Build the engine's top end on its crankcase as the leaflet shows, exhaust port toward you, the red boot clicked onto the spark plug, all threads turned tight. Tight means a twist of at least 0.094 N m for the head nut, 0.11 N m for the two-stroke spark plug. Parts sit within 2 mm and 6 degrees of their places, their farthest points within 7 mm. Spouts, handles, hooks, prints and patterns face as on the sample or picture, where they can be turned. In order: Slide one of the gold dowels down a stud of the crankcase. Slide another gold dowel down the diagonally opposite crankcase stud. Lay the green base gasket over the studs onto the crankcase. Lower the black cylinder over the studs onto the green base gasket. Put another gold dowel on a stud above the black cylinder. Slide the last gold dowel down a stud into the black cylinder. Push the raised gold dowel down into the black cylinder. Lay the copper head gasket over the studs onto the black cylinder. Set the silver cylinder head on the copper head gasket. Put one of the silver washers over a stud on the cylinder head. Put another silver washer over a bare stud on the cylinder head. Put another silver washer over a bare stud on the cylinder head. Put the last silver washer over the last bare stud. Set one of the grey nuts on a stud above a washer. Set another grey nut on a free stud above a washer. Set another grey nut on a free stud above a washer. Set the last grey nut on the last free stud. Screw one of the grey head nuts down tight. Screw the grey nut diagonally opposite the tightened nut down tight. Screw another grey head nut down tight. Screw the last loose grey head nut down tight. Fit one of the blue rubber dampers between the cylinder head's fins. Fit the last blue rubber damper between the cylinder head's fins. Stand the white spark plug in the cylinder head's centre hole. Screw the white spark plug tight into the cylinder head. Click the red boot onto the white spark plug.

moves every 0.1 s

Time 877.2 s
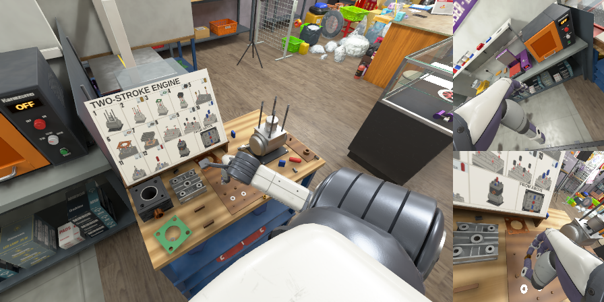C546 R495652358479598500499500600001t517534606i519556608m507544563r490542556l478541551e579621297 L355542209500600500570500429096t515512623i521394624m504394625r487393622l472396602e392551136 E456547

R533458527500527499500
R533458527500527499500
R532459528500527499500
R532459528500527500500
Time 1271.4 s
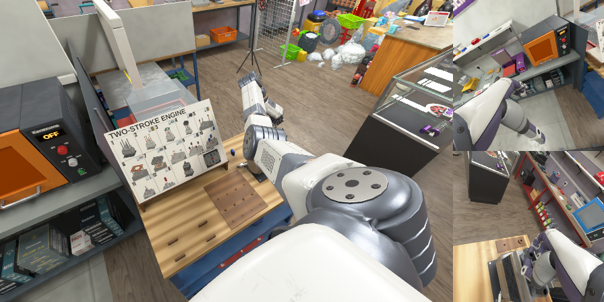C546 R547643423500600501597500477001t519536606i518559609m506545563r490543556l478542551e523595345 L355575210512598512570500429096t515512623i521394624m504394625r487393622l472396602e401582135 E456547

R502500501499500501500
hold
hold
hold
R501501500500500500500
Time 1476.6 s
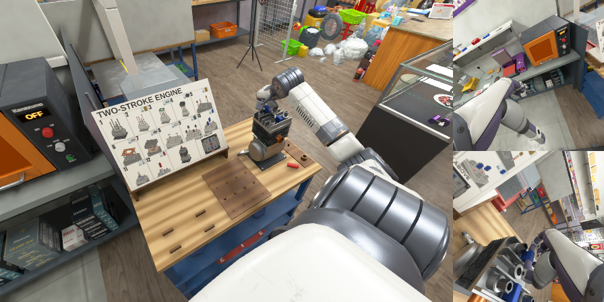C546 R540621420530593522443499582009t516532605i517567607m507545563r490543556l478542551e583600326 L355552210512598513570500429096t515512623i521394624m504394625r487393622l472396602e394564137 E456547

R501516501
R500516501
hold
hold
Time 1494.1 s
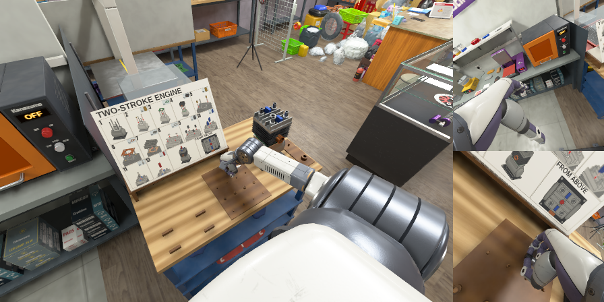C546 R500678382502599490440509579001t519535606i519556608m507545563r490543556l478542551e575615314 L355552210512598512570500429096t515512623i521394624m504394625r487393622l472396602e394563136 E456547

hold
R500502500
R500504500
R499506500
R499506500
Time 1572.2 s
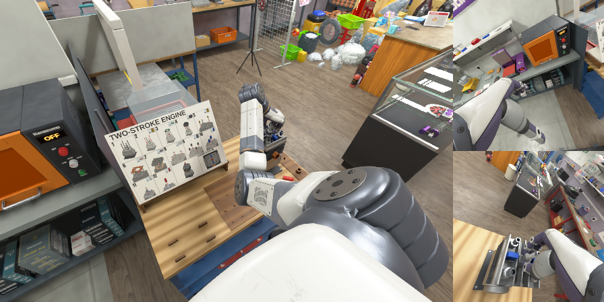C547 R544642412500600501596500527012t512533624i525558625m506562626r490541557l478541551e517617325 L355577210512598512570500429096t515512623i521394624m504394625r487393622l472396602e401584136 E456547

R501500499500512500500t508522492i496488496m500485493
R500500499m500485493r500502499
Rt509524490i496488495m500484492
Rt509523491m500485493
Rt509522492i496489495m500486494
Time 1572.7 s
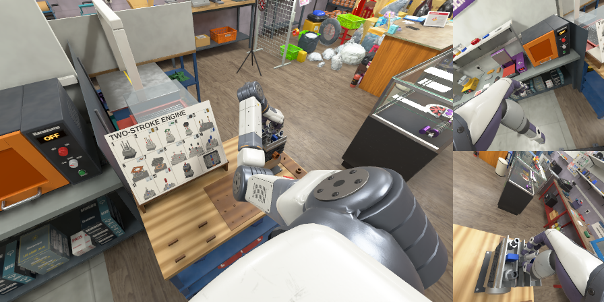C547 R544642412501600501598499518011t512533624i525557625m506561626r490543556l478542551e516615326 L355577209512598512570500429096t515512623i521394624m504394625r487393622l472396602e401585136 E456547

R500500499499501501500
R500500499499507501500
R500500499500512501500t510520492m500487494
R500500498500510500500
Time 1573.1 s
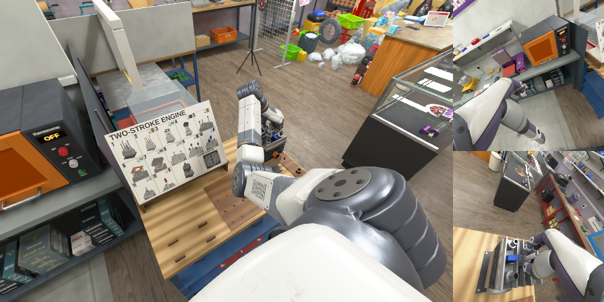C547 R544642412500600500599500512011t512533624i525557625m506562626r490543556l478542551e515613328 L355577209512598512570500429096t515512623i521394624m504394625r487393622l472396602e401584136 E456547

hold
Rt511521492m500486493
Rt511523491i496488495m500484493
hold
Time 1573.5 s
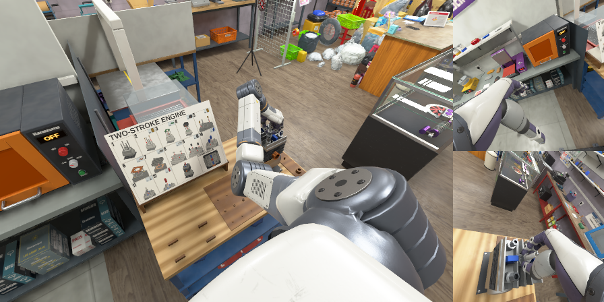C547 R544642412500600500600500508011t513533623i525558625m506561625r490543556l478542551e515613329 L355577209512598512570500429096t515512623i521394624m504394625r487393622l472396602e401585136 E456547

R500500499500503500500t511525490i495486494m500484492
R500500499500507500500t511524490
R500500499500508500500m500485493
R500500498500506501500
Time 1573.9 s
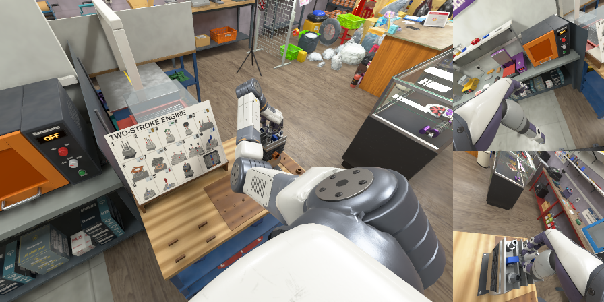C547 R544642412501600500600499501011t512533623i525558625m506562626r490543556l478542551e515611330 L355577209512598512570500429096t515512623i521394624m504394625r487393622l472396602e401584136 E456547

hold
hold
R500499499500500500500
Rt513525490
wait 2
R500500499500500500500
hold
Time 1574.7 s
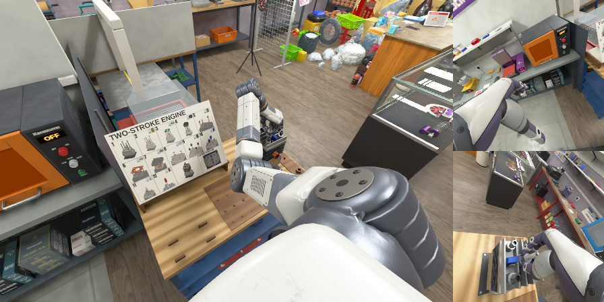C547 R544642413501600501600499501011t513533623i525558625m506562626r490543556l478542551e515611330 L355577209512598512570500429096t515512623i521394624m504394625r487393622l472396602e401584136 E456547

Rt514525490
hold
Rt514524490
Rt507512497i498494498m500492497
Rt499500500i500501500m500500501
Rt500498500i500503500m500502500
Rt500496500i500504500m500504500
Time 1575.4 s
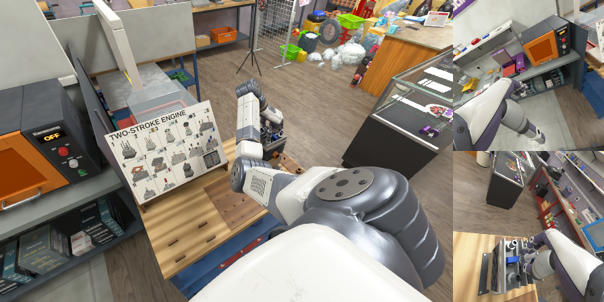C547 R544642413501600501600499501015t512532624i526559625m506564626r490543556l478542551e515611330 L355577210512598512570500429096t515512623i521394624m504394625r487393622l472396602e401585136 E456547

hold
R500500500
Ri499500500
Rm500501500
R500497500
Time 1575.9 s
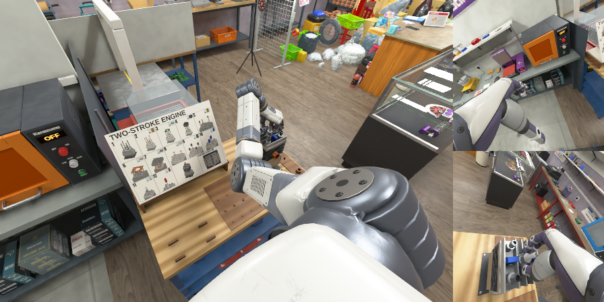C547 R544642413500600501600500500021t513529624i525563625m506566626r490543556l478542551e515611330 L355577210512598512570500429096t515512623i521394624m504394625r487393622l472396602e401585136 E456547

R500492499500501500500
R500484499i500499499
R500476499500501500500m500499500
R500472499i500501500r500499501l500499501
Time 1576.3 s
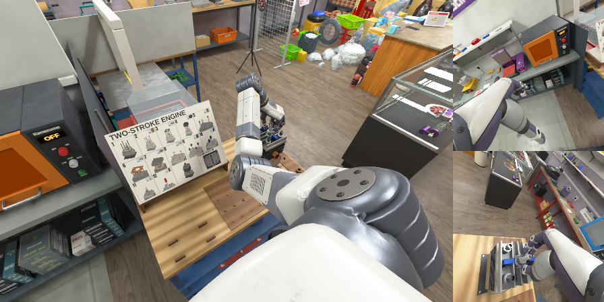C546 R544635412500600501600500499020t513529624i525562624m506566626r490543556l478542551e514610331 L355577210512598512570500429096t515512623i521394624m504394625r487393622l472396602e401585136 E456547

R500472500t501500500r500499502e489488507
R500478500t502500501i499502501r500498506l501498505e486488506
R500485500r500499504l501499504e487490504
R500492500i499501500r500499507e493495502
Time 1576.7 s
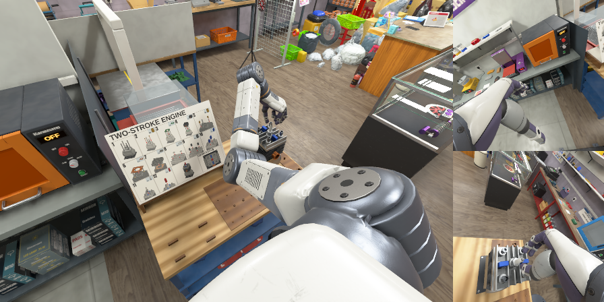C546 R544628412500600500600500499021t514529625i524564626m506566626r490541561l479540555e510606333 L355577210512598512570500429096t515512623i521394624m504394625r487393622l472396602e401585136 E456547

Rt501500500m501499500r500499505l500500502
Rr500499503
Rr500500502l500500502
R500500500
Rl500500502
hold
R501500499t500495500i500506500m500506500
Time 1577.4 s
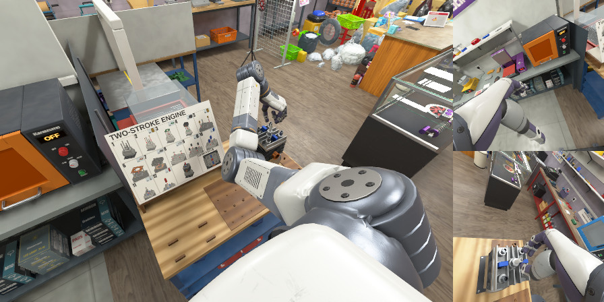C546 R544627412500600500600500499021t515529625i524564625m507565626r490540566l478539559e509605334 L355577210512598512570500429096t515512623i521394624m504394625r487393622l472396602e401585136 E456547

R503500494500498500500l501500501
R506502487501494501500
R512506476502488501500
R519512468504482501500
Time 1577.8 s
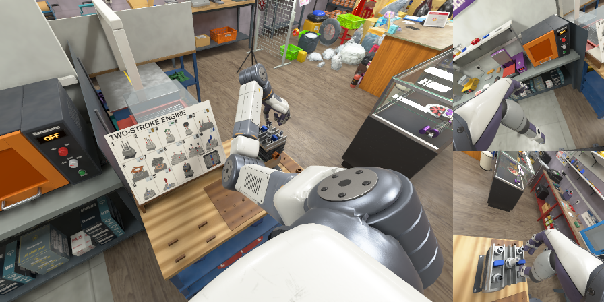C547 R545628409500600501600500504031t515524625i524570625m507570626r490540566l479539559e510611329 L355577209512598512570500429096t515512623i521394624m504394625r487393622l472396602e401584136 E456547

R526524464505476501500
R531535467506472501500
R531546474506471502500
R528552482505471502500
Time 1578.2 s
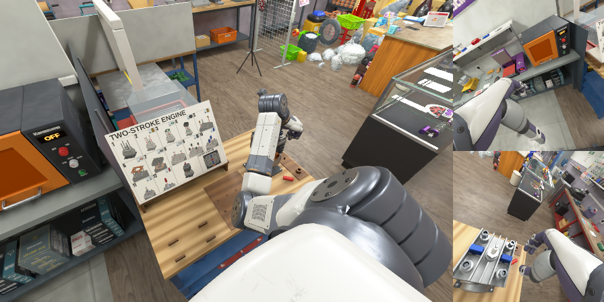C546 R556640396496600508592501540032t515524625i524570625m507571626r490540566l479539559e517627309 L355577210512598512570500429096t515512623i521394624m504394625r487393622l472396602e401585136 E456547

R523557489505471503500
R521559494505471503500
R520560496505471504500
R519560496504471505500
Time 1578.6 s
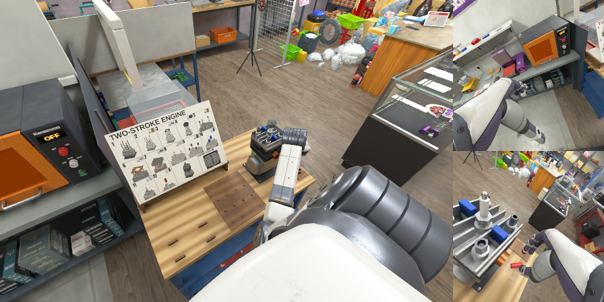C546 R564662393488599511569500572032t515524625i524570625m507571626r490540566l479539559e531635293 L355577210512598512570500429096t515512623i521394624m504394625r487393622l472396602e401585136 E456547

R519559497504472505500
R518557497503473505500
R516550498503477505500
R513542498502481505500
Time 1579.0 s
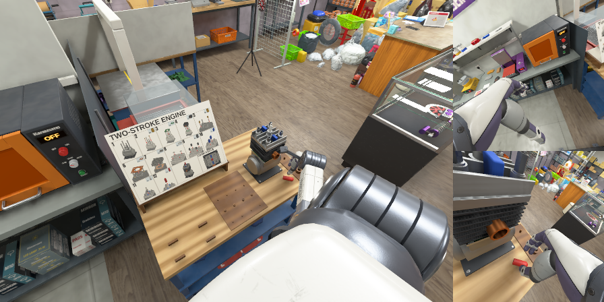C546 R571683391479597509540501592032t515524625i524570625m507571626r490540566l479539559e549635286 L355577210512598512570500429096t515512623i521394624m504394625r487393622l472396602e401585136 E456547

R509536500501488503500
R505531501501493502500
R501523502
R500515501500499500500
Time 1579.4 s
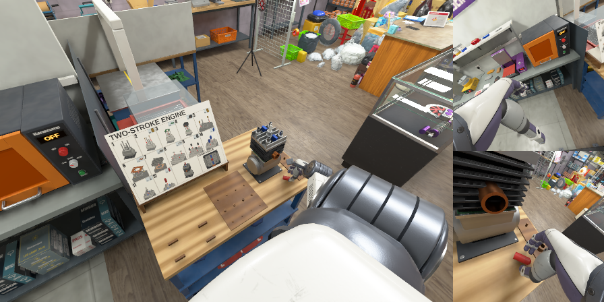C547 R574695391475596507529500596032t515524625i524570625m507571626r490540566l479539559e557634287 L355577210512598512570500429096t515512623i521394624m504394625r487393622l472396602e401585136 E456547

R499507501
hold
hold
hold
hold
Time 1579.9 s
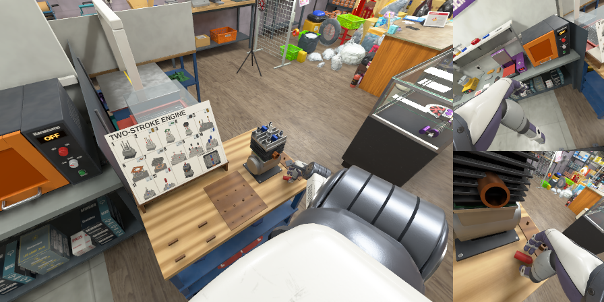C546 R574697392475597507529500596032t515524625i524570625m507571626r490540566l479539559e556633288 L355577210512598512570500429096t515512623i521394624m504394625r487393622l472396602e401585136 E456547

R500503502
R501506504
R501509505501501500500
R501511505
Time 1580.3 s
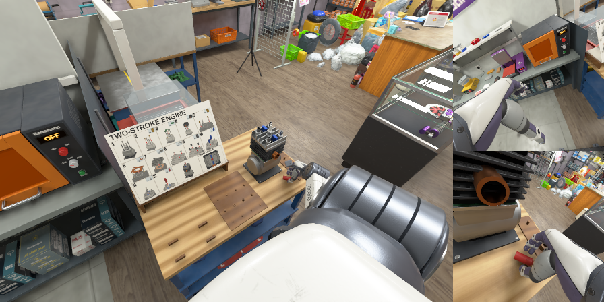C546 R574699393475597508529500596032t515524625i524570625m507571626r490540566l479539559e557633290 L355577210512598512570500429096t515512623i521394624m504394625r487393622l472396602e401585136 E456547

R501511503
R501508501
R500504500
hold
Rm499500500
